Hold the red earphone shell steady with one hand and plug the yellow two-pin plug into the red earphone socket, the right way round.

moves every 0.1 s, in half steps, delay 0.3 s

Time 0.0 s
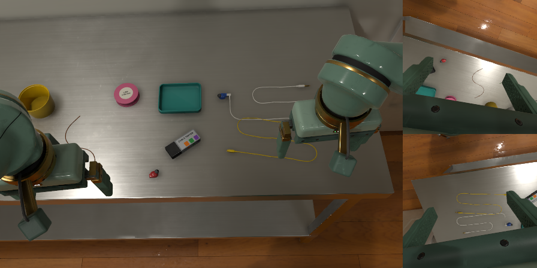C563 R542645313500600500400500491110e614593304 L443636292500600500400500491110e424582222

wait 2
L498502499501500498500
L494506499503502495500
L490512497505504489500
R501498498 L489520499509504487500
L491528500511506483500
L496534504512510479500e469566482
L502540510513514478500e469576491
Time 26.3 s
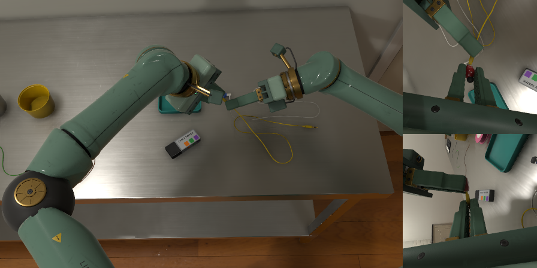C563 R506680356407533486522583551004e605651309 L501677361547584527439553442015e439622284

R495496502
R494496504
R491494504
R491494504
R493494505
R493494505501500503500
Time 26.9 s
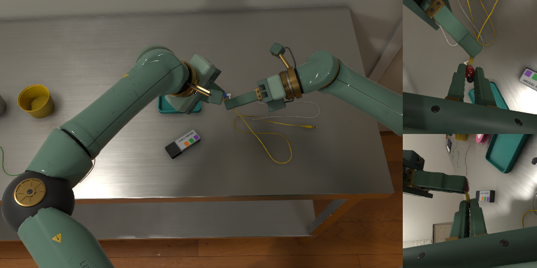C563 R506680356406532486521584550004e604651309 L501677361547584528439553442015e439622284

hold
hold
hold
R497496501
R498498499
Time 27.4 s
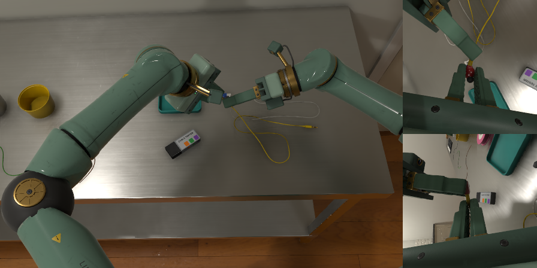C563 R505680357406532485521584550004e601651309 L500677361547584528439554442015e438622284

R501500498
R504500496
R504500496
R504502496
R504502496
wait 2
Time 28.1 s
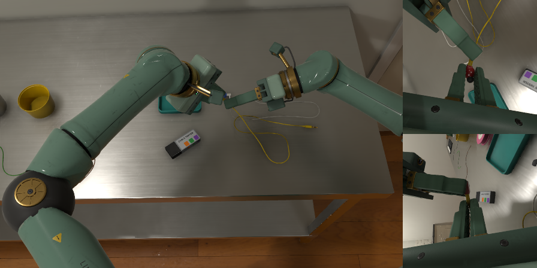C563 R506680356406532486521584550004e603652309 L501677361547584527439553442015e439622284

hold
R502500496500500500522
hold
hold
hold
R507496499
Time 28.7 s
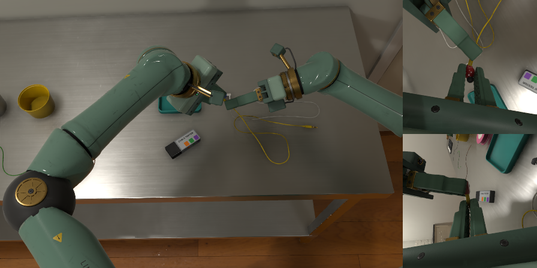C563 R506680356406531486520584550018e605652309 L501677360548584526438553442015e439622284

R519494498
R541488498
R567484495
R589476497 L501502494496496500500
R605470501 L503508486488488501500
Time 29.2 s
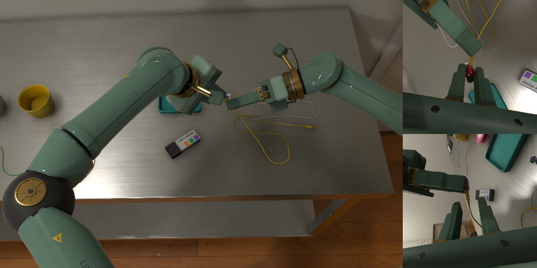C563 R508680356406531486520584550026e607652309 L501677361548584527439553442015e439622284

R614464505 L504518470479476503500
R616462509500498500500 L504530451462460504500
R603464509 L505536440453448504500
R579472508 L506538434449444504500
R549482504 L507538436449448504500
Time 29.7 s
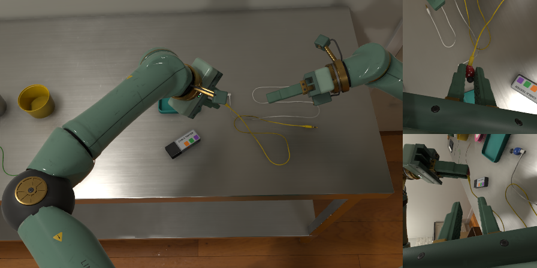C563 R532674356406531487521584550026e629649307 L502679357545586524444548432015e439621284

L505536445456454503500
L504538460468466502500
L502544474481480502500e511510510
L502546487491490500500e509514509
L500540496
